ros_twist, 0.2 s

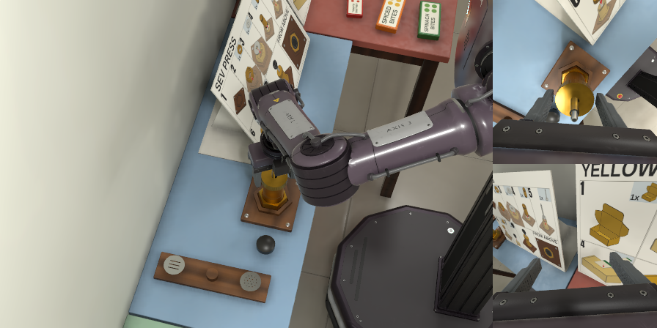R 462 -483 208, 54 54 -65, 52 -82 -25, 110. L 442 134 118, 0 -1 -100, -87 -49 0, 67. Camera 329 955 1500, 11 -52 -85, -97 -22 1

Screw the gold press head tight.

right_twist: {linear: {x: 0.000, y: 0.000, z: 0.000}, angular: {x: 0.00, y: 0.00, z: 0.00}}
right_gripper: {position: 0.110}
left_twist: {linear: {x: -0.002, y: -0.002, z: -0.003}, angular: {x: 0.00, y: 0.00, z: 1.98}}
left_gripper: {position: 0.067}
